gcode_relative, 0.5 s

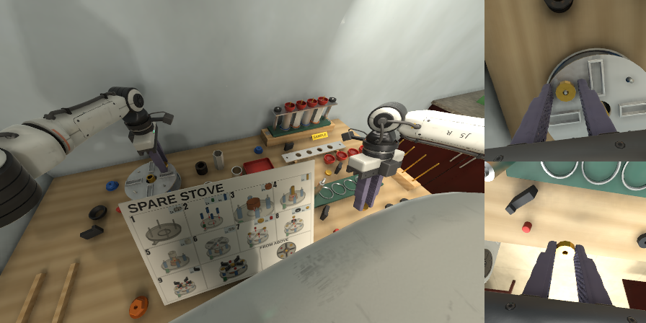R 199 -459 916, -40 5 -92, -12 -99 0, 26. L 625 80 900, 0 0 -100, -99 13 0, 37. Base. Head -24 49. Camera 141 -32 1367, 60 -27 -75, -41 -91 0

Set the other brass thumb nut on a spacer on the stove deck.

T1 G91 G1 X69.1 Y63.6 Z63.1 A0.1 B-0.1 C-7.7 S0.0
T2 G91 G1 X-6.7 Y18.0 Z60.5 A0.0 B-0.1 C10.3 S37.2
